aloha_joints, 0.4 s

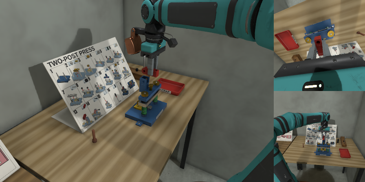R joints 47 -16 112 0 84 -28, 353 -313 210, 0 0 -100, 33 94 0, 19. Camera 245 383 530, 20 -84 -51, -97 -24 1
[0.822, -0.286, 1.954, 0.003, 1.471, -0.485, 0.17]

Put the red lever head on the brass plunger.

[0.828, -0.278, 1.977, 0.003, 1.442, -0.555, 0.00]
